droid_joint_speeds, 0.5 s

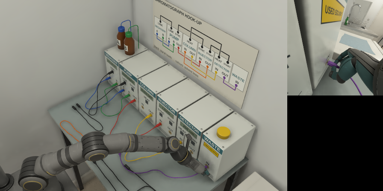R joints 32 56 15 64 112 -34 -57, 644 -310 51, 51 1 -86, 0 -100 -1, 1, tips 14 30 90, 15 49 91, 6 38 52. Torso joints 536. Base. Camera 20 -731 1163, 43 59 -68, 80 -61 -1

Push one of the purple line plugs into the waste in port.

[0.01, -0.03, -0.01, 0.05, -0.01, 0.03, 0.02, 1.00, 0.000, 0.000, 0.000, 0.000, 0.000, 0.000, 0.000, 0.000, 0.000, 0.000, 0.000, 0.000, 0.000]
